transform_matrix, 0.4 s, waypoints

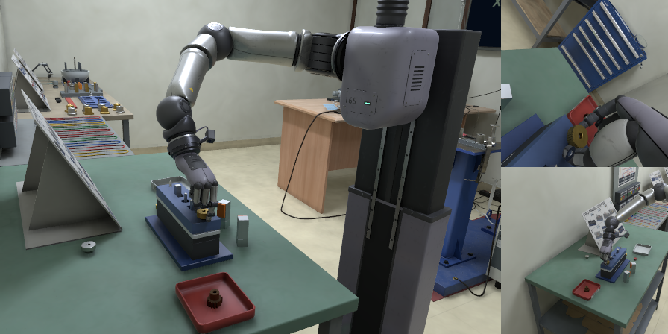R 492 -62 106, 0 0 -100, 4 100 0, 16, tips 13 20 104, 12 60 106, 6 37 53, -8 36 47. Base. Camera 886 547 436, -61 -73 -31, -78 63 5
matrix: -0.999 0.039 0.000 0.492 0.039 0.999 0.003 -0.062 0.000 0.003 -1.000 0.106; gripper: 0.016; thumb: 0.013 0.020 0.104; index: 0.012 0.060 0.106; middle: 0.006 0.037 0.053; ring: -0.008 0.036 0.047
base: 0.000 0.000 0.000

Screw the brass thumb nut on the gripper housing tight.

matrix: -0.658 -0.753 0.003 0.492 -0.753 0.658 0.002 -0.061 -0.003 -0.001 -1.000 0.105; gripper: 0.019; thumb: 0.013 0.018 0.104; index: 0.012 0.061 0.106; middle: 0.006 0.037 0.057; ring: -0.008 0.035 0.051
